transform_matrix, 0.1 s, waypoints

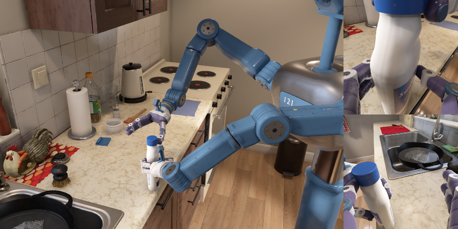R 636 -285 1109, 81 48 -35, 51 -86 0, 126, tips 0 -77 145, 12 74 147, -12 74 147. L 624 -224 1024, -5 -94 -34, -100 5 1, 42, tips 0 30 145, 12 -28 146, -12 -30 146. Camera 1001 684 1688, -40 -81 -43, -90 44 1
right matrix: 0.299 0.510 0.807 0.636 0.179 -0.860 0.478 -0.285 0.937 0.002 -0.348 1.109; gripper: 0.126; thumb: 0.000 -0.077 0.145; index: 0.012 0.074 0.147; middle: -0.012 0.074 0.147
left matrix: -0.009 -0.999 -0.049 0.624 -0.343 0.049 -0.938 -0.224 0.939 0.008 -0.343 1.024; gripper: 0.042; thumb: 0.000 0.030 0.145; index: 0.012 -0.028 0.146; middle: -0.012 -0.030 0.146

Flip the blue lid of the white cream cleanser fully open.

right matrix: 0.302 0.493 0.816 0.642 0.172 -0.870 0.462 -0.285 0.938 0.001 -0.347 1.119; thumb: 0.000 -0.075 0.146
left matrix: -0.007 -0.999 -0.045 0.623 -0.342 0.044 -0.939 -0.224 0.940 0.009 -0.342 1.024; gripper: 0.027; thumb: 0.000 0.001 0.134; index: 0.012 -0.008 0.140; middle: -0.012 -0.008 0.140
